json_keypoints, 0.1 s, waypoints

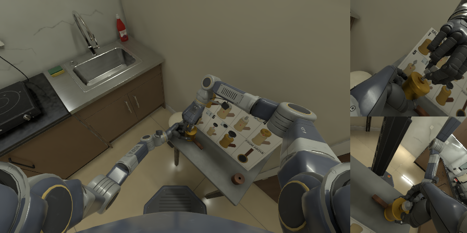R 450 -88 129, 0 0 -100, -72 69 0, 36, tips 15 21 124, 24 72 125, 6 72 125, -10 40 66, -22 39 59. L 451 -80 47, -16 -95 -25, -99 17 0, 34, tips 15 -13 125, 15 -80 125, 6 -45 63, -10 -43 56, -22 -42 51. Base. Head 0 57. Camera 104 -1 762, 54 0 -84, 0 -100 0
{"right": {"points": [450.0, -87.4, 248.9, 469.9, -106.8, 128.9, 429.5, -68.3, 128.9], "thumb": [15.2, 21.2, 124.4], "index": [23.9, 71.8, 125.0], "middle": [6.3, 72.3, 125.3], "ring": [-9.7, 40.1, 66.0], "little": [-21.6, 39.1, 59.5]}, "left": {"points": [471.1, 34.8, 77.2, 424.7, -75.0, 46.8, 477.9, -84.2, 46.8], "thumb": [15.2, -13.1, 124.6], "index": [15.3, -79.5, 125.3], "middle": [6.1, -44.6, 62.6], "ring": [-9.8, -43.0, 56.0], "little": [-21.9, -42.1, 50.7]}, "base": [0.0, 0.0, 0.000], "head": [0.001, 1.000]}

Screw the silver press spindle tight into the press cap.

{"right": {"points": [450.3, -86.5, 249.3, 474.8, -90.3, 129.2, 424.7, -83.0, 129.4], "thumb": [15.2, 26.2, 124.4], "index": [23.9, 67.8, 125.0], "middle": [6.3, 67.3, 125.3], "ring": [-9.7, 41.0, 65.0], "little": [-21.2, 39.3, 58.5]}, "left": {"points": [471.7, 34.6, 77.5, 431.9, -75.9, 46.2, 470.6, -82.9, 46.3], "thumb": [16.6, -39.1, 119.6], "index": [17.5, -54.1, 120.4], "middle": [6.1, -44.6, 62.5], "ring": [-10.0, -42.9, 55.9], "little": [-21.2, -41.3, 51.4]}, "head": [0.008, 0.996]}
